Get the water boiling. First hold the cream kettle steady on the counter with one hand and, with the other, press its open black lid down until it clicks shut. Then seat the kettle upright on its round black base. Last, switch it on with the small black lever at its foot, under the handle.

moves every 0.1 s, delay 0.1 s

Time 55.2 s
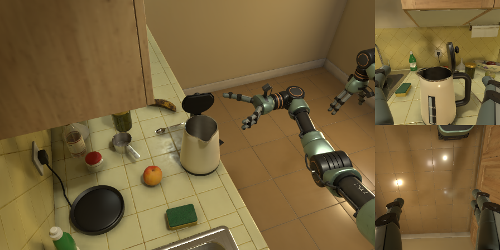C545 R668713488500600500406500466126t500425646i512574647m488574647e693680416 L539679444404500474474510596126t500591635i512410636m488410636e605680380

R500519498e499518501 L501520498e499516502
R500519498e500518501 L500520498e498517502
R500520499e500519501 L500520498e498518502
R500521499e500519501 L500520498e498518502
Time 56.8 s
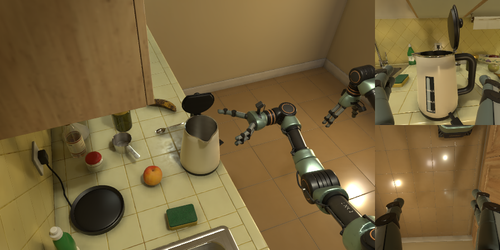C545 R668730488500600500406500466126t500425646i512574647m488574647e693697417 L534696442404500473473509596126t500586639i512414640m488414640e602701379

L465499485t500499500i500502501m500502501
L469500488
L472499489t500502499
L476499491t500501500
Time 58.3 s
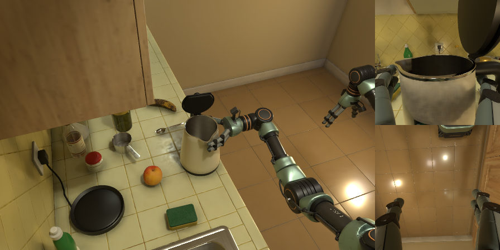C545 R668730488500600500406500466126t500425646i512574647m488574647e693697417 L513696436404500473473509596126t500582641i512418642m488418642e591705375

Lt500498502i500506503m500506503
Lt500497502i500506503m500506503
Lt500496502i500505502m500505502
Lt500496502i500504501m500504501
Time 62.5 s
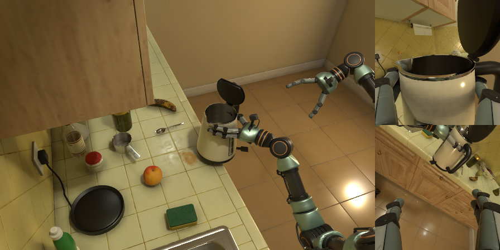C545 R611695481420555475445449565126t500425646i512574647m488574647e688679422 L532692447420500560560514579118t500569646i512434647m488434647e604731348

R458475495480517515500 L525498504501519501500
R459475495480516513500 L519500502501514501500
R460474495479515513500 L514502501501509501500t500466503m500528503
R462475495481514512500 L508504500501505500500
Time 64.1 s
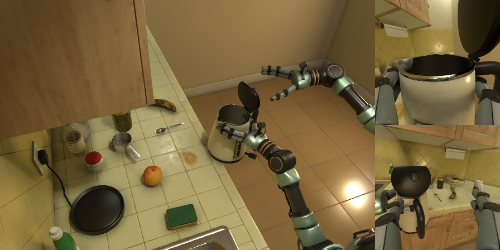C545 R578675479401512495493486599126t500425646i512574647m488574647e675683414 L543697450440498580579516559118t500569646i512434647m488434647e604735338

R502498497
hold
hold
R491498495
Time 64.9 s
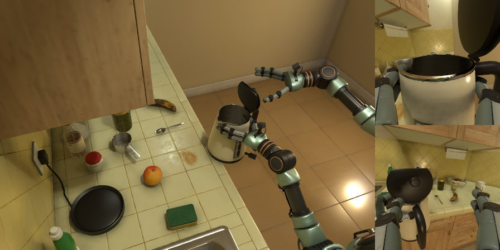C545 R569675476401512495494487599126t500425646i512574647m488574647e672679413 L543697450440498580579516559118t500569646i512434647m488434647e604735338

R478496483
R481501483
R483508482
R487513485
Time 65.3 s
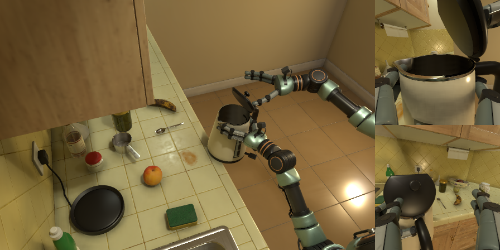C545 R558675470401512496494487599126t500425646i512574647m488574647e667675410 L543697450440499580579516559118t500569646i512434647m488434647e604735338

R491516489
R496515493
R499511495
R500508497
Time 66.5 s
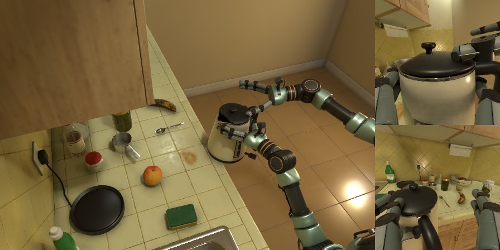C545 R555681467401512496494487599126t500425646i512574647m488574647e664677408 L543697450440498580579516559118t500569646i512434647m488434647e604735338

R505479499
R504489498
hold
hold
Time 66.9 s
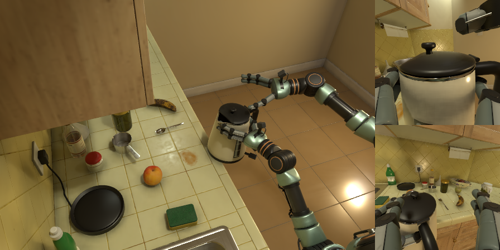C545 R556676467401512496494487599126t500425646i512574647m488574647e664677408 L543697450440499580579516559118t500569646i512434647m488434647e604735338

hold
R507495501
R514490504
R523485509 L501498499
R531481513 L501497499
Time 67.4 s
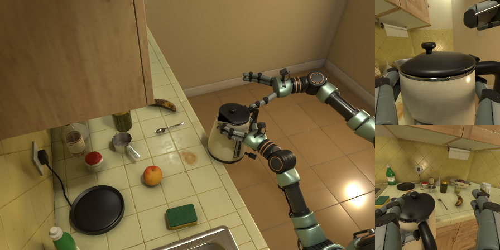C545 R559673469401512496494487599126t500425646i512574647m488574647e667679409 L543697450440499580579515559118t500569646i512434647m488434647e604735338

R535478515 L500493499
R533479514 L500488499
R526483511 L500481499
R518487506 L499474498502499500500
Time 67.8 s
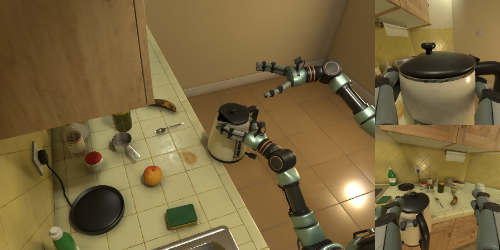C545 R571666475401512496495487599126t500425646i512574647m488574647e671681412 L543696450440500580579515559118t500569646i512434647m488434647e603735338

R510492500 L495469495502495500500
L488470493502491500500
R503498497 L477469492502486500500
L468471491501481500500
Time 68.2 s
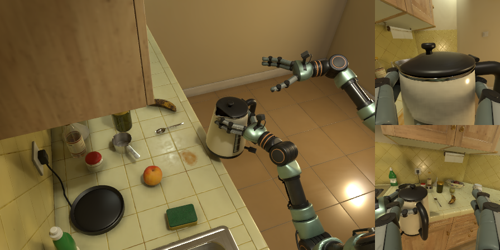C545 R575663477401512496494487599126t500425646i512574647m488574647e673680414 L539687449435499576575514565118t500569646i512434647m488434647e602733344

L459470488501477500500
L455471486501475500500
L453473483502475500500
L452474480502476500500
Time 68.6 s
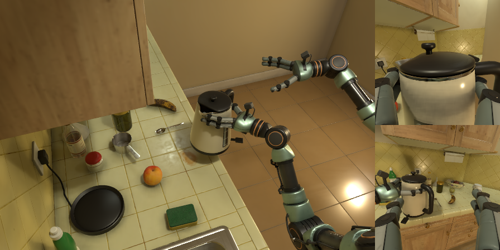C545 R575663477401512496495487599126t500425646i512574647m488574647e673680414 L521677445414499552551514585118t500569646i512434647m488434647e594725355

L451476477501477500500
L452478476501480500500
L452480474501482500500i500526502m500529502
L453482472501485500500
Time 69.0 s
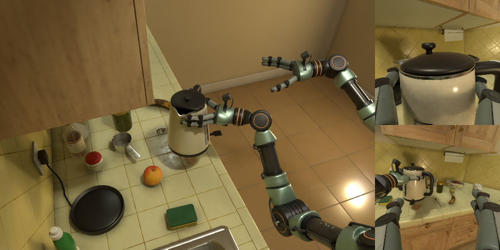C545 R575663477401512496495487599126t500425646i512574647m488574647e673680414 L496668435402499518518512598118t500569646i512434647m488434647e576712363

L453484469501487500500
L455486468501489500500
L455488466501491500500
L456491465501493501500
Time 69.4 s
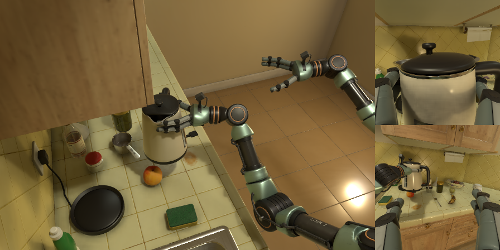C545 R575663477401512496494487599126t500425646i512574647m488574647e673680414 L475664422400500500500512599118t500569646i512435647m488435647e561705360

L457494464501494501500
L458497463501495500500
L459500463
L460504462501499501500
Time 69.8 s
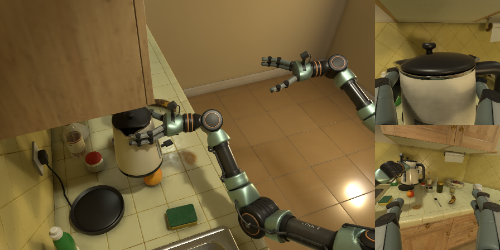C545 R575663477401512496494487599126t500425646i512574647m488574647e674680414 L455664407400500491491511599118t500569646i512435647m488434647e549700350

L461509461502499501500
L462513462
L465519464501500500500
L469522467501501500500
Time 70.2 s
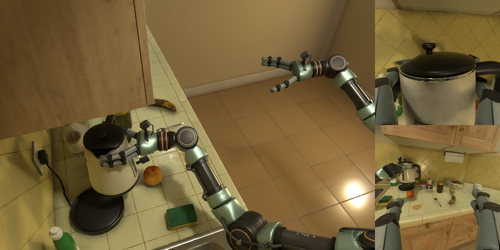C545 R575663477401512496494487599126t500425646i512574647m488574647e674680414 L438670394400500490490510599118t500569646i512435647m488434647e542699340

L475521472
L480518477
L489512485
L495506490
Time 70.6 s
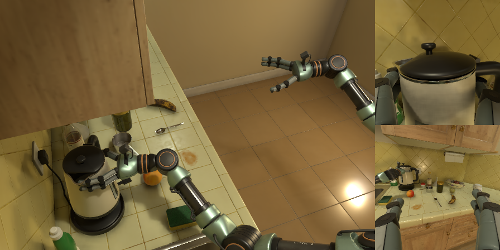C545 R575663477401512496494487599126t500425646i512574647m488574647e674680414 L425681382400500491491510599118t500569646i512435647m488435647e538698330

L500499495
hold
L504494498
hold
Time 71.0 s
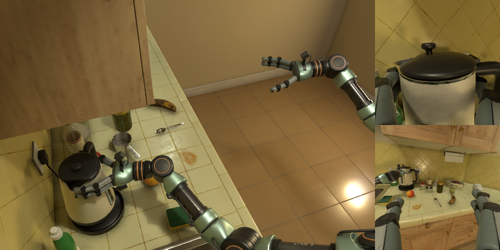C545 R575663477401512496494487599126t500425646i512574647m488574647e674680414 L423684380400500491491510599118t500569646i512435647m488434647e538698329

hold
hold
R505497498
R506497498
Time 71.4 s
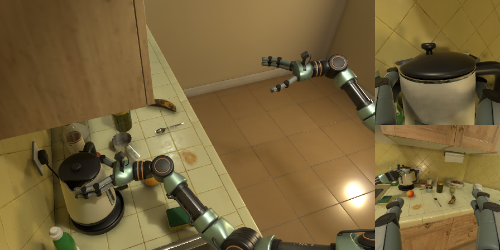C545 R575663477401512496494487599126t500425646i512574647m488574647e674680414 L423684380400501491491510599118t500569646i512435646m488435647e538698329

hold
hold
hold
hold
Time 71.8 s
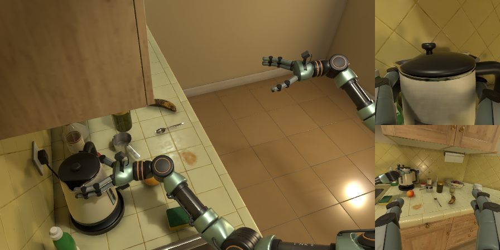C545 R576663477401512496494487599126t500425646i512574647m488574647e674681414 L423684380400501491491510599118t500569646i512435646m488435647e538698329

L504497499
L506499499
L506502499501501501500
L506504499
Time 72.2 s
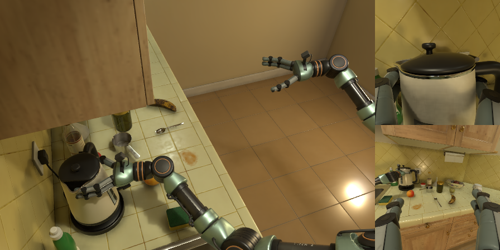C545 R576663477401512496494487599126t500425646i512574647m488574647e674681414 L423686380400501491491510599118t500569646i512435646m488434647e538699329

L505505499
L505504499
L504503498
L503502498
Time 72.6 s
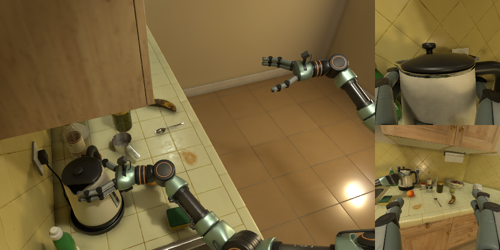C545 R576663477401512496494487599126t500425646i512574647m488574647e674681414 L424691380400500492492510599118t500569646i512435647m488434647e539701328

L503501498
L504501499
hold
L503499499
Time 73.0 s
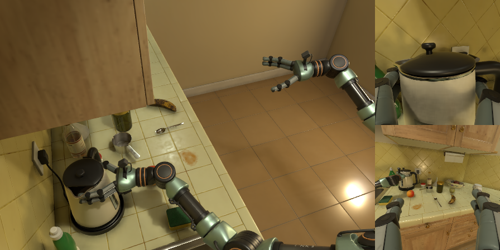C545 R576663477401512496494487599126t500425646i512574647m488574647e674681414 L424692380400500492492509599118t500569646i512435647m488434647e539701328

hold
hold
L503501499t500483504i500512503m500515503
Lt500499500i500500501m500500501
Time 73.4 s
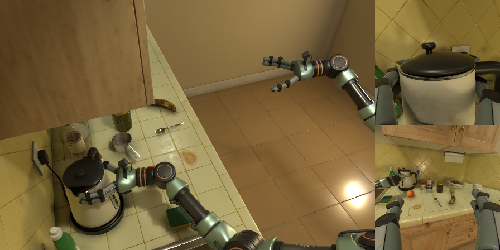C545 R576663477401512496494487599126t500425646i512574647m488574647e674680414 L424692380400500492492509599118t500569646i512435647m488434647e539701329

Lt500501500i500499500m500498500
Lt500503500i500498500m500498500
R502498498 Lt500503500i500497500m500497500
Lt500506499i500492499m500492499
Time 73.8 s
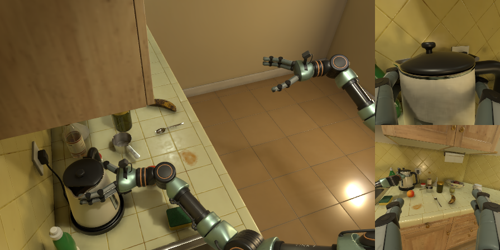C545 R576663477401512496494487599126t500425646i512574647m488574647e674680414 L424693380400500492492509599123t500572645i512432646m488432647e539701329

Lt500513493i500485494m500485494
Lt500511494
hold
hold
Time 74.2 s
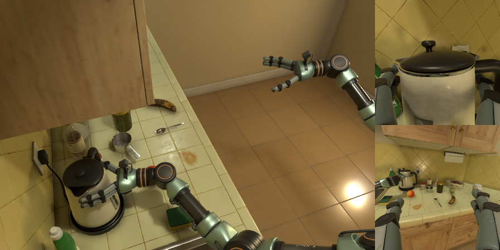C545 R576663477401512496494487599126t500425646i512574647m488574647e674680414 L424693380400500492492509599126t500584640i512418642m488418642e539701329

hold
hold
hold
hold
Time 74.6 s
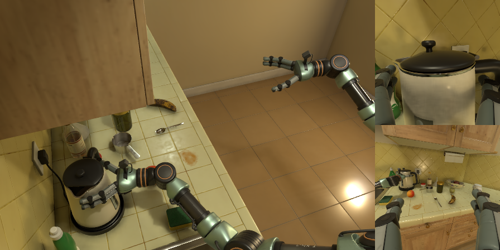C545 R576663477401512496494487599126t500425646i512574647m488574647e674680414 L424693380400500492492509599126t500585639i512416641m488416641e539701329

hold
hold
hold
hold
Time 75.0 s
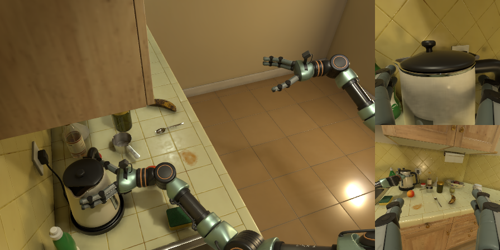C545 R576663477401512496494487599126t500425646i512574647m488574647e674680414 L424693380400500492492509599126t500585639i512416641m488416641e539701329

hold
L503498499
L509498499
L517498500
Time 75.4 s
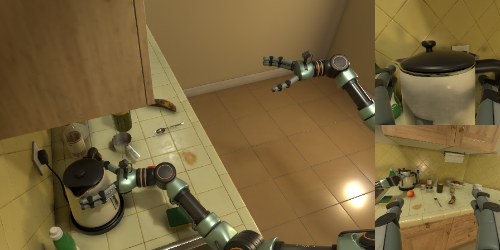C545 R576663477401512496494487599126t500425646i512574647m488574647e674680414 L424693380400500492492509599126t500585639i512416641m488416641e539702329

L525499499500499499500
L532500498500497497500
L537502496501495495500
L541505493502493491500
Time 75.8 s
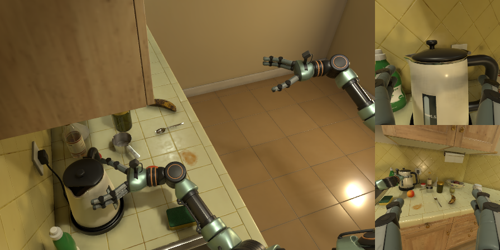C545 R576663477401512496494487599126t500425646i512574647m488574647e674680414 L436694380401503489490509599126t500585639i512416641m488416641e542707322

L540508491502491488500
L538511490503489487500
L529517492504489485500
L518524495505489483500
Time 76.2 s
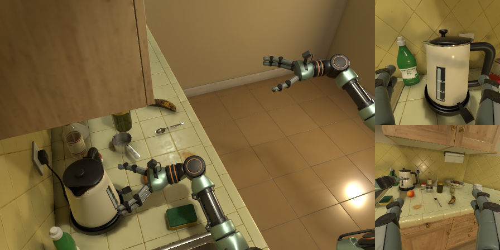C545 R576663477401512496494487599126t500425646i512574647m488574647e674680414 L450698376404518479480508598126t500585639i512416641m488416641e543710321

L508528497505489482500
L502531499505490482500
L499527499505492485500
L500519499504495490500
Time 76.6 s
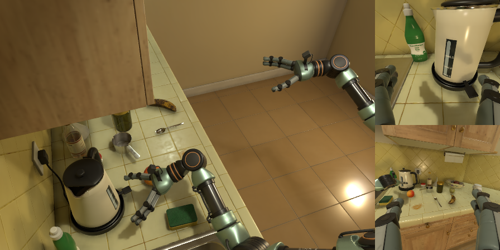C545 R576663477401512496494487599126t500425646i512574647m488574647e674680414 L455712375418546466466509594126t500585639i512416641m488416641e544708331

L501509499502497494500
L501503499
hold
L501498499501500500500
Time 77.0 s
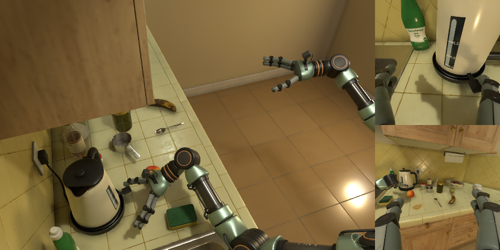C545 R576663477401512496494487599126t500425646i512574647m488574647e674680414 L455717375423553464463509593126t500585639i512416641m488416641e544707333

hold
hold
L501505499
L501511499
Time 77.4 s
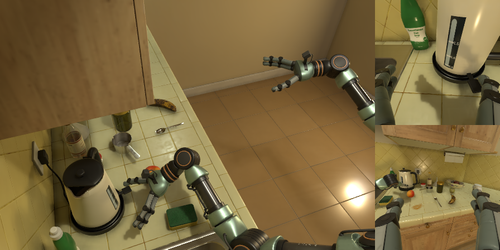C545 R576663477401512496494487599126t500425646i512574647m488574647e674680414 L454717375423553465463508593126t500585639i512416641m488416641e544707332

L501514500
L501514500
L501513499
L501510499
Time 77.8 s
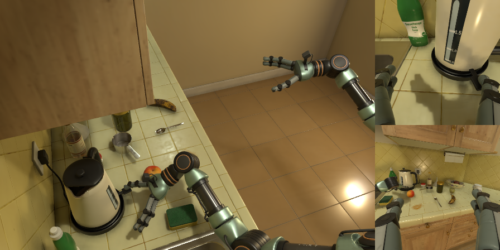C545 R576663477401512496494487599126t500425646i512574647m488574647e674680414 L454723375423553465463508593126t500585639i512416641m488416641e546708332

hold
L501497499
L501487499
L503475500
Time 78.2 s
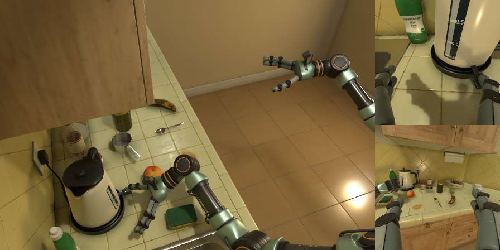C545 R576663477401512496494487599126t500425646i512574647m488574647e674680414 L454725375423553465463508593126t500586639i512416641m488416641e546709332

L511467503
L520463507
L528462512
L531463513
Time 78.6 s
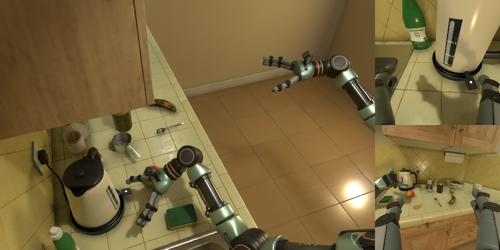C545 R576663477401512496494487599126t500425646i512574647m488574647e674680414 L460711377423553465464508593126t500586639i512416641m488416641e545707335

L527468511
L521476508
L512486504
L505495501
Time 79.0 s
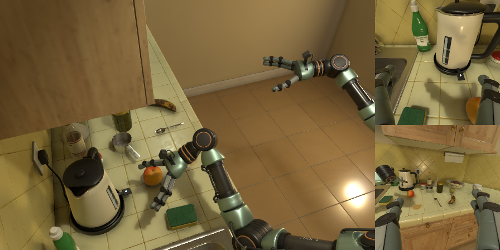C545 R576663477401512496494487599126t500425646i512574647m488574647e674680414 L470699382423553465464508593126t500586639i512416641m488416641e548706341

hold
L501499499
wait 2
L502498500
hold
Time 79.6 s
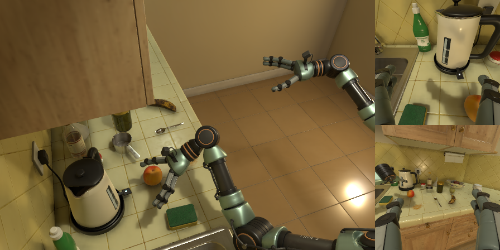C545 R576663477401512496494487599126t500425646i512574647m488574647e674680414 L470699382423553465463509593126t500586639i512416641m488416641e548706341

L502498500
hold
hold
hold
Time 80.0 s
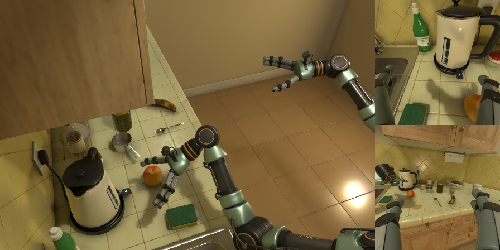C545 R576663477401512496494487599126t500425646i512574647m488574647e674680414 L470699383423553465463509593126t500586639i512416641m488416641e548706341

hold
hold
hold
hold
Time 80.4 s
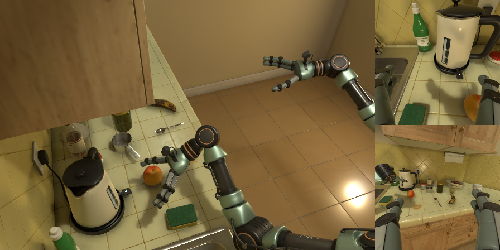C545 R576663477401512496494487599126t500425646i512574647m488574647e674680414 L470699383423553465463509593126t500586639i512416641m488416641e548706341

done
